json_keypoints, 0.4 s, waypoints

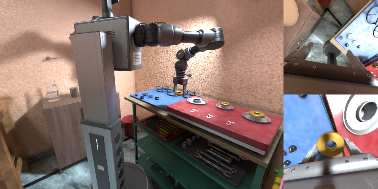R 364 -398 130, -1 0 -100, -63 -78 1, 83. L 585 187 392, 0 0 -100, 0 -100 0, 110. Base. Camera -677 -492 436, 89 36 -30, 37 -93 -2
{"right": {"points": [364.3, -398.1, 250.0, 396.2, -358.2, 129.8, 331.0, -438.5, 130.3]}, "left": {"points": [584.7, 186.9, 511.9, 584.6, 121.7, 392.0, 584.5, 251.7, 391.8]}, "base": [0.0, 0.0, 0.000]}

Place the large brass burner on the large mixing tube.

{"right": {"points": [338.7, -515.1, 271.9, 368.5, -478.6, 152.0, 309.4, -551.2, 151.7]}, "left": {"points": [584.1, 186.8, 512.1, 584.2, 121.7, 392.2, 584.1, 251.7, 392.0]}, "base": [0.0, 0.0, -0.001]}
